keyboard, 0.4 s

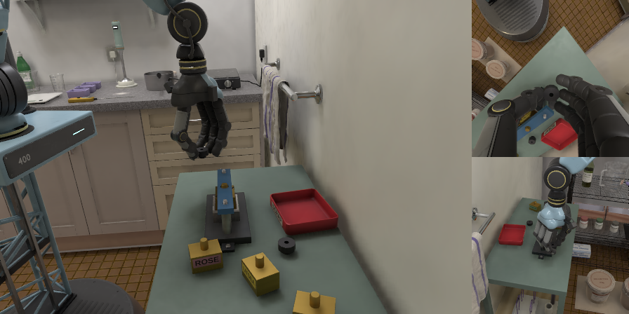R -98 283 754, 0 100 0, 68 0 73, 27, tips 0 -25 176, 30 19 177, 0 26 178, -30 19 178. Camera 403, -2 38 92, 100 5 0

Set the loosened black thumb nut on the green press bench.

> a16 f52 w22 e33 x16
